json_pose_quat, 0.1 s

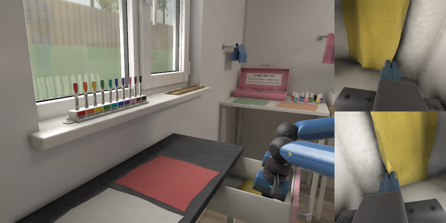R 323 -144 678, 18 0 -98, 98 0 18, 3. L 323 37 678, 17 0 -99, -99 1 -17, 2. Base. Camera 260 771 1163, 48 -84 -23, -87 -50 0
{"right": {"position": [0.323, -0.144, 0.678], "rotation": [0.062, 0.705, 0.704, 0.063], "gripper": 0.003}, "left": {"position": [0.323, 0.037, 0.678], "rotation": [0.062, -0.702, 0.707, -0.060], "gripper": 0.002}, "base": [0.000, 0.000, 0.000]}

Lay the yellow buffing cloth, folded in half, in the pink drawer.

{"right": {"position": [0.320, -0.145, 0.675], "rotation": [0.060, 0.706, 0.703, 0.062], "gripper": 0.000}, "left": {"position": [0.320, 0.037, 0.675], "rotation": [0.060, -0.701, 0.708, -0.059], "gripper": 0.000}}
